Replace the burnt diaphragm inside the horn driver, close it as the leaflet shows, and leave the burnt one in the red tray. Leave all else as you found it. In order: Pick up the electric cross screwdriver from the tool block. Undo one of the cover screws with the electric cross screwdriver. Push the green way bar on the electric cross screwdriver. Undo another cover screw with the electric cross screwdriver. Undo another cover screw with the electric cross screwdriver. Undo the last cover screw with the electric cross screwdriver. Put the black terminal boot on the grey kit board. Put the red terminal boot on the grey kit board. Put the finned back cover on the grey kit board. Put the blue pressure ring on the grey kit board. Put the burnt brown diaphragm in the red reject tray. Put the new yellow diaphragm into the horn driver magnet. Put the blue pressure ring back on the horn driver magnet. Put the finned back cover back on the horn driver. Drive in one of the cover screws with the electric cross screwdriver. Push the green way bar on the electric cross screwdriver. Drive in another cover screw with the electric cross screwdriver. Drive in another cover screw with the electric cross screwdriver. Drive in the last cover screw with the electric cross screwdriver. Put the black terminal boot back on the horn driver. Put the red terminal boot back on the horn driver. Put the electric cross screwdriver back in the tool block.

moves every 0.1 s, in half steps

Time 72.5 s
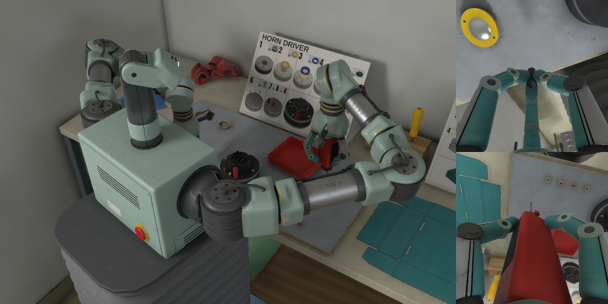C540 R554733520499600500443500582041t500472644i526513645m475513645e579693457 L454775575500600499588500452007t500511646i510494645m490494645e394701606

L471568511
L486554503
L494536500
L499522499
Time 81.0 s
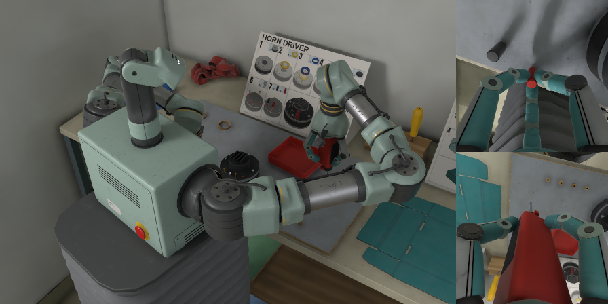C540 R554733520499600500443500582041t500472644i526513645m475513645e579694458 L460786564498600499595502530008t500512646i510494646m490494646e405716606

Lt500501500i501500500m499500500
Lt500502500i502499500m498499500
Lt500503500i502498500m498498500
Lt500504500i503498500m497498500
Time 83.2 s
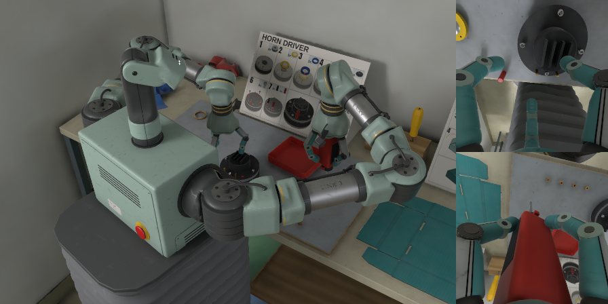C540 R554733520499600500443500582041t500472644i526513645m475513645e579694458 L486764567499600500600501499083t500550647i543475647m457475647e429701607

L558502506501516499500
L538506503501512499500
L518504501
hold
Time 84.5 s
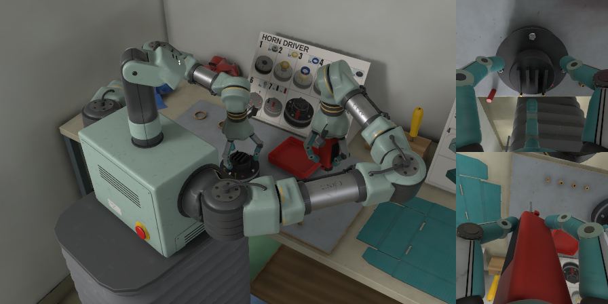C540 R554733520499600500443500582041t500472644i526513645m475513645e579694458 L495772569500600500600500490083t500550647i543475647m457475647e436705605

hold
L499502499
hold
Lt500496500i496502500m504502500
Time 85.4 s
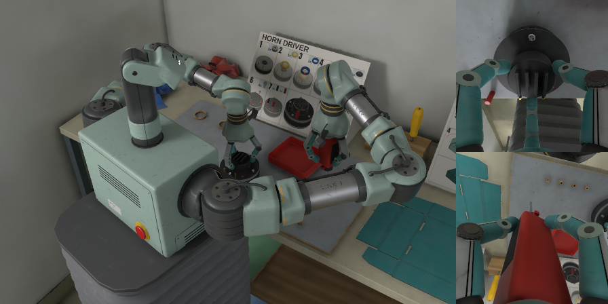C540 R554733520499600500443500582041t500472644i526513645m475513645e579694458 L495773568500600500600500490061t500538647i533481647m466480647e436706605

Lt500473490i467519484m533519484
Lt500469487i462522479m538522479
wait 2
L497494500
L497492500
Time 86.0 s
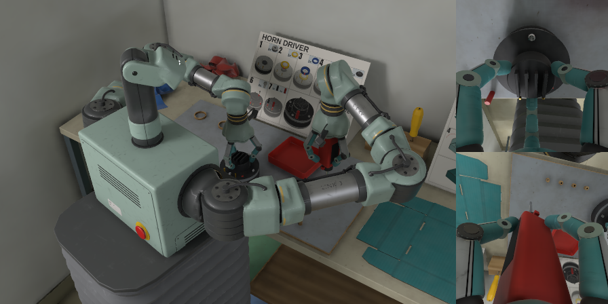C540 R554733520499600500443500582041t500472644i526513645m475513645e579694458 L495773568500600500600500490059t500536646i533481646m467481646e436706605

L497488500
L497486497
L497486497
hold
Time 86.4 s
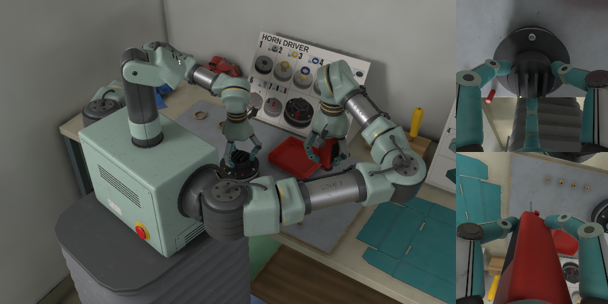C540 R554733520499600500443500582041t500472644i526513645m475513645e579694458 L495772568500600500600500490059t500536646i533481646m467481646e436705605

L497492500
hold
hold
hold
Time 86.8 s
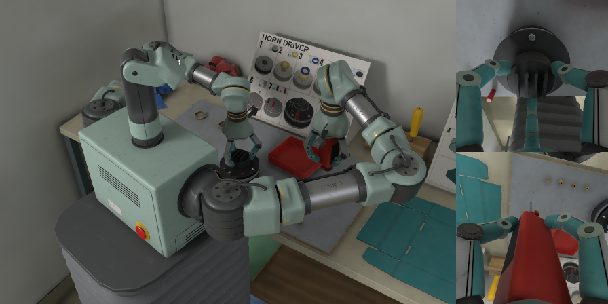C540 R554733520499600500443500582041t500472644i526513645m475513645e579694458 L495771568500600500600500490059t500536646i533481646m467481646e435705605

L497488497
L497478497
L499464499
L499456499
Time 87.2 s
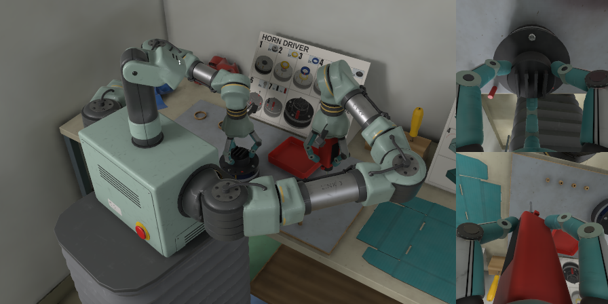C540 R554733520499600500443500582041t500472644i526513645m475513645e579694458 L495768568500600500600500490059t500536646i533481646m467480646e435703605

L499456499
L497462497
L496474499
hold
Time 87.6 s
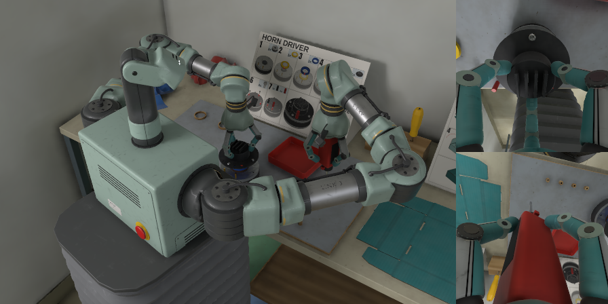C540 R554733520499600500443500582041t500472644i526513645m475513645e579694458 L495762568500600500600500490059t500536646i533481646m467480646e435699605

L499494499
hold
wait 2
L492496514t500471488i462521479m538521480
L487496534
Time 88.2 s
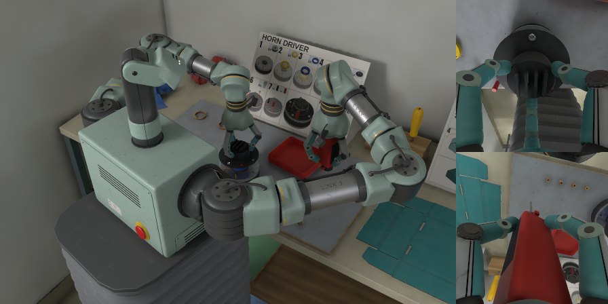C540 R554733520499600500443500582041t500472644i526513645m475513645e579694458 L495762569500600500599500490059t500536646i533481646m467480646e435699606

L479496560
L472498578
L465498600
L461498613
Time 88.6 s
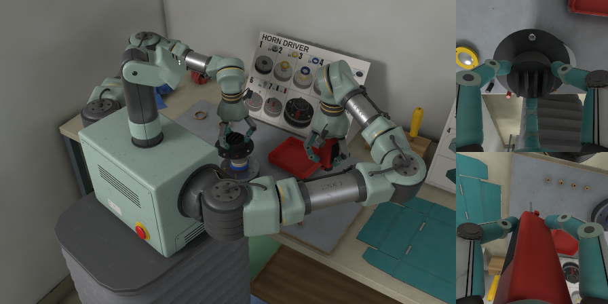C540 R554733520499600500443500582041t500472644i526513645m475513645e579694458 L491762581500600500600500490059t500536646i533481646m467480646e426697607

L459496618
L457496620
L459496621
L460496620
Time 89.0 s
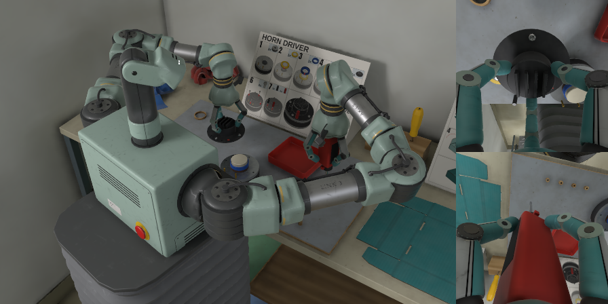C540 R554733520499600500443500582041t500472644i526513645m475513645e579694458 L484762602500600499600500490059t500536646i533481646m467480646e414696608

L460498620503498500500
L460498620
L460500620
L459506618
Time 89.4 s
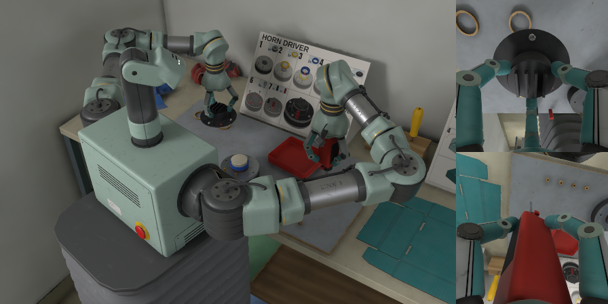C540 R554733520499600500443500582041t500472644i526513645m475513645e579694458 L478763623500600500600500491059t500536646i533481646m467480646e409695608

L461524613
L465546600
L475566573
L484578546
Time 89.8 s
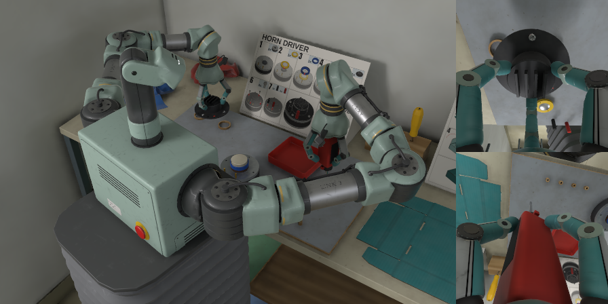C540 R554733520499600500443500582041t500472644i526513645m475513645e579694458 L472770641500600500600500491059t500536646i533481646m467480646e410698608

L492572520
L496558507
L499536499
L498520496
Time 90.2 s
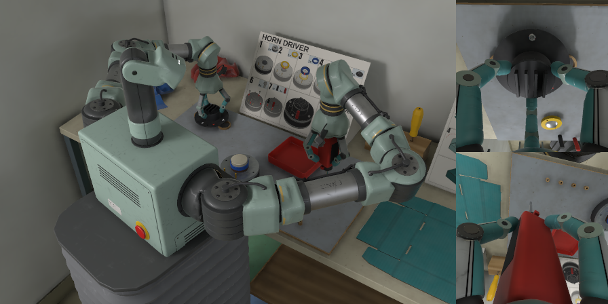C540 R554733520499600500443500582041t500472644i526513645m475513645e579694458 L471781644500600500600500491059t500536646i533481646m467480646e412705608

L498510496t500472489i461521479
L500504497t500478492i469516486m530516487
L500502497t500492498i489506497m511506497
Lt500501500i501500500m499500500
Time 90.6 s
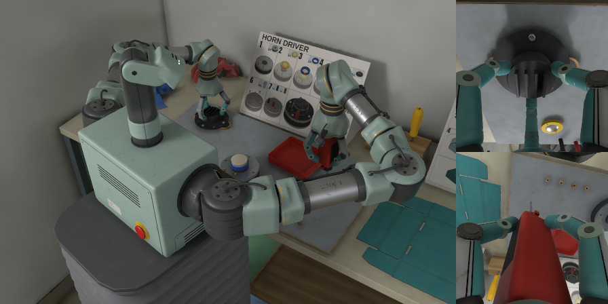C540 R554733520499600500443500582041t500472644i526513645m475513645e579694458 L471783644500600500600500491061t500537646i534480646m466479646e412706608

Lt500502500i502499500m499499500
Lt500503500i502499500m498499500
Lt500504500i503499500m497499500
Lt500511500i509495500m491495500
Li507496500m493496500
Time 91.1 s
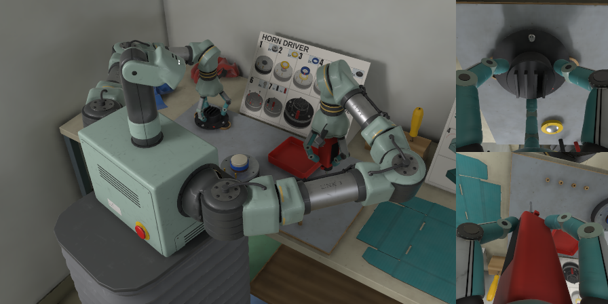C540 R554733520499600500443500582041t500472644i526513645m475513645e579694458 L471784644500600500600500491072t500543646i538478646m462477646e412706608

Lm495498500
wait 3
L499496499
L499494499
L499480499
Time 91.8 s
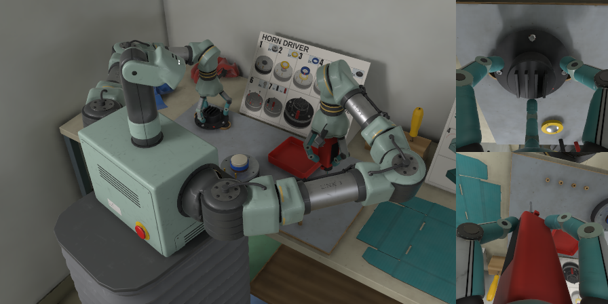C540 R554733520499600500443500582041t500472644i526513645m475513645e579694458 L471783644500600500600500491083t500550646i543475646m457475646e412706608

L500464494t500496500i496502500m504502500
L502444483t500495500i496503500
L508434466t500495500i496503500m504502500
L518442435t500493500i491505499m509505499
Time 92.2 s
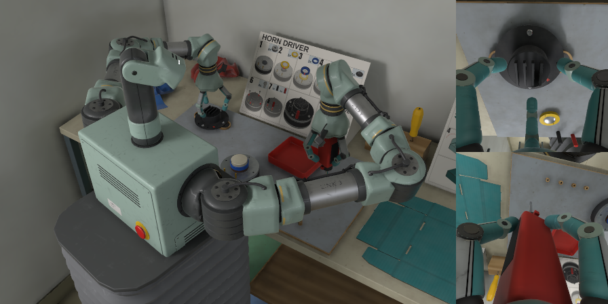C540 R554733520499600500443500582041t500472644i526513645m475513645e579694458 L471776642500600501600500491075t500545646i540477646m460477646e410702608

L529458406t500499500i499501500m502501500
Rt500525488i467482480 L536474385
L538484376
L538488373497500500500
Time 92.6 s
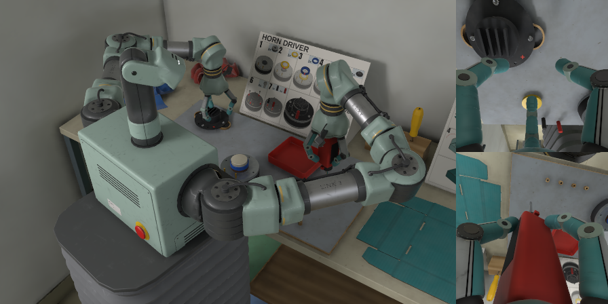C540 R554733520499600500443500582041t500472644i526513645m475513645e579694458 L477771625500600501600500491071t500544646i538479646m463478646e409699608

L538488373
L538488373
L538488373
L538488373500502500500
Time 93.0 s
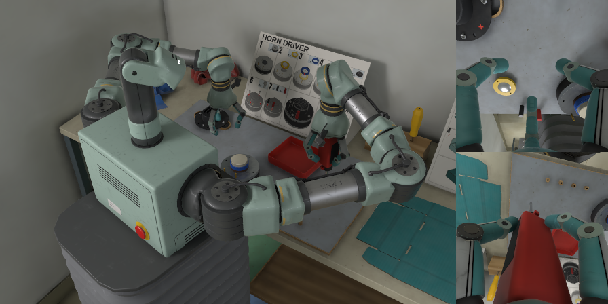C540 R554733520499600500443500582041t500472644i526513645m475513645e579694458 L484769604500600500600500491071t500544646i538478646m463478646e414699608

L537490375
L537490375
L536492379
L532494392
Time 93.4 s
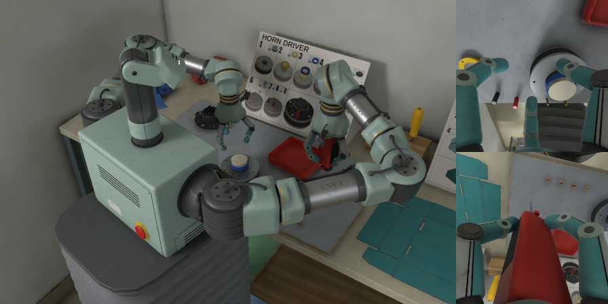C540 R554733520499600500443500582041t500472644i526513645m475513645e579694458 L491768583500600501600500490071t500544646i538478646m463478646e425700607

L526496409
L520500433
L512504453
L505504474
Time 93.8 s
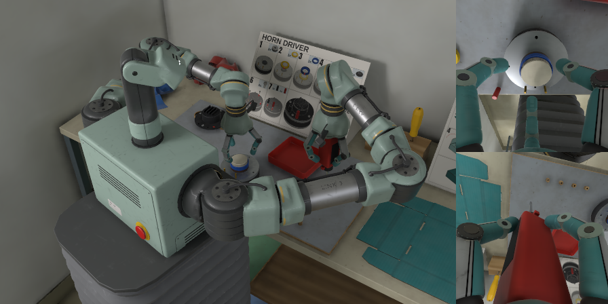C540 R554733520499600500443500582041t500472644i526513645m475513645e579694458 L495768570500600501600500490071t500544646i538478646m463478646e435702606

L501502487
hold
hold
hold
L497506500
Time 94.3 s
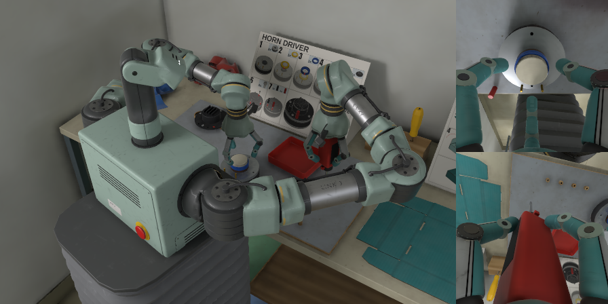C540 R554733520499600500443500582041t500472644i526513645m475513645e579694458 L495769568500600500600500490071t500544646i538478646m463478646e436703605

L497516500
L497528500
L499534499
L497530497
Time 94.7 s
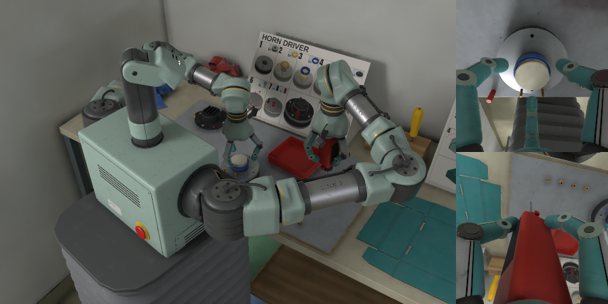C540 R554733520499600500443500582041t500472644i526513645m475513645e579694458 L495773568500600500600500490071t500544646i538478646m463478646e436705605

L499524499
L499514499
L499508499
hold
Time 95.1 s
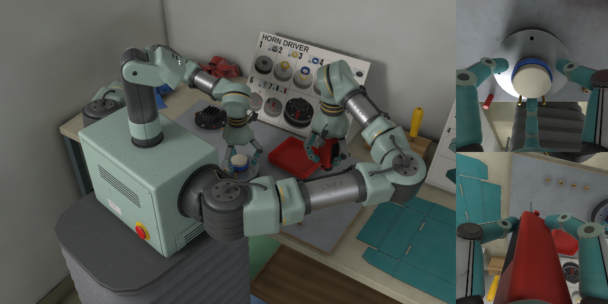C540 R554733520499600500443500582041t500472644i526513645m475513645e579694458 L495776568500600500600500490071t500544646i538478646m463478646e436707605

hold
hold
Lt500492500i493504500m507504500
Lt500489500i490506500m510506500
Lt500489500i490505500
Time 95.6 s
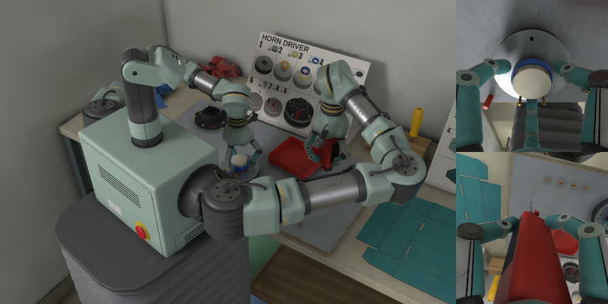C540 R554733520499600500443500582041t500472644i526513645m475513645e579694458 L495777568500600500600500490059t500537646i533481646m468481646e436708605

Lt500498500i496502499m504502499
Lt500496499i492504498m508505498
Lt500491497i487507495m513508495
L497494500t500490497i487507496
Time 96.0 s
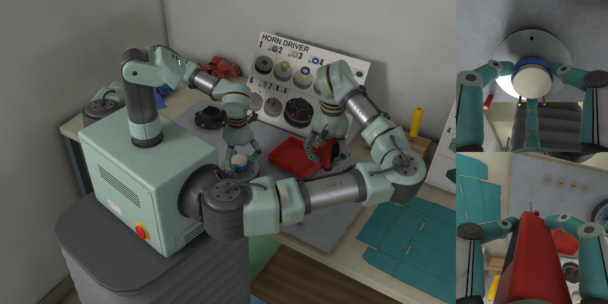C540 R554733520499600500443500582041t500472644i526513645m475513645e579694458 L495777568500600500600500490053t500535646i530483646m470483646e436708605

L497484500m513507496
L499474499
L499466499
L499470499
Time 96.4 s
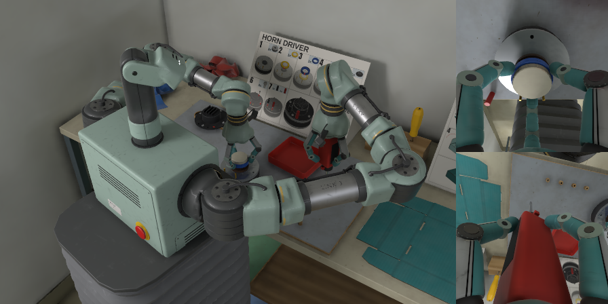C540 R554733520499600500443500582041t500472644i526513645m475513645e579694458 L495774568500600500600500490053t500535646i530483646m470483646e436706605

L499478499
hold
hold
hold
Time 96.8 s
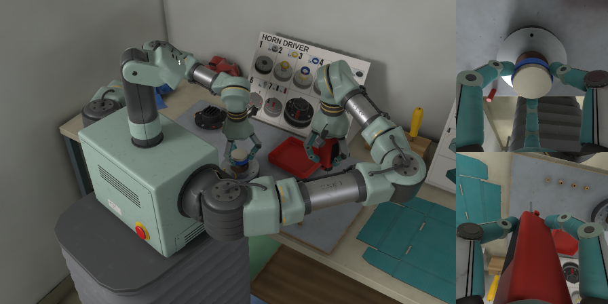C540 R554733520499600500443500582041t500472644i526513645m475513645e579694458 L495771568500600500600500490053t500535646i530483646m470483646e436704605

L492500514
L484502534
L476506560
L469508578
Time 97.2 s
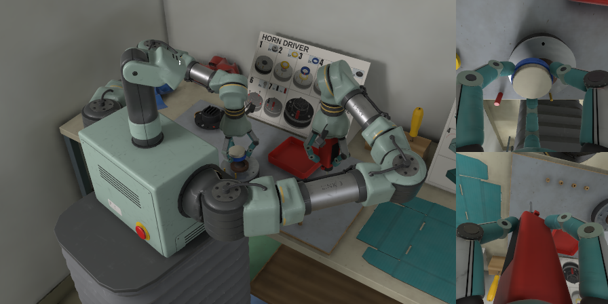C540 R554733520499600500443500582041t500472644i526513645m475513645e579694458 L493772575500600500600500490053t500535646i530483646m470483646e432704606

L462510597
L457514608
L454522614
L456532610
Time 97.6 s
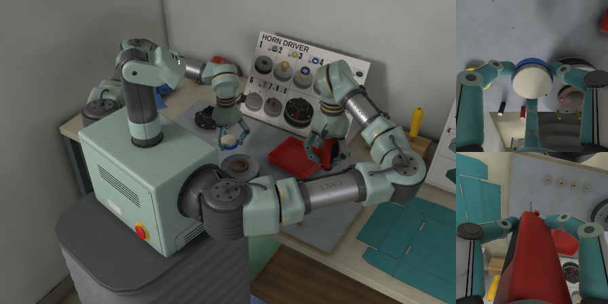C540 R554733520499600500443500582041t500472644i526513645m475513645e579694458 L486775594500600500600500490053t500535646i530483646m470483646e419703608

L464548593500500500500
L473562568
L483562541
L491554521
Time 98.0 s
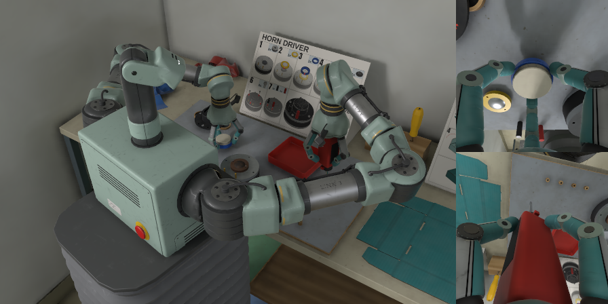C540 R554733520499600500443500582041t500472644i526513645m475513645e579694458 L482786605500600499600500490053t500535646i530483646m470483646e413707608

L496536507
L499522499
L500510497
L498506496t500493498i491505497m509505497
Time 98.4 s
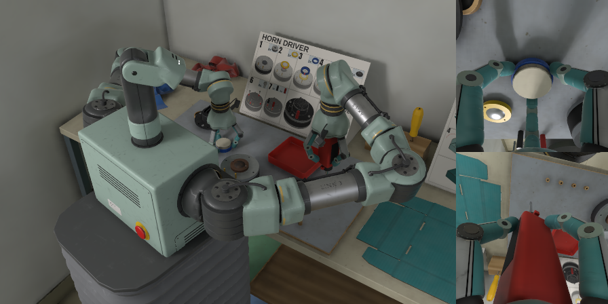C540 R554733520499600500443500582041t500472644i526513645m475513645e579694458 L481790606500600500600500490053t500535646i530483646m470483646e414710607

Lt500498499i497502499m503502499
Lt500501500i501500500m499500500
Lt500502500i502499500m498499500
Lt500503500i503498500m497498500
Lt500504500i504498500m496498500
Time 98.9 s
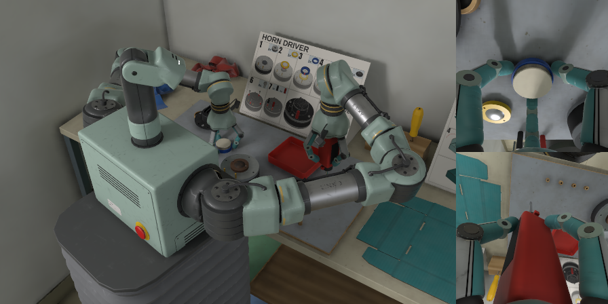C540 R554733520499600500443500582041t500472644i526513645m475513645e579694458 L481790606500600500600500490058t500538646i532482646m468482646e414711607

Lt500506500i507495500m493496500
Li508495501m492495501
Li508495501m492495501
Li506496501m494496501
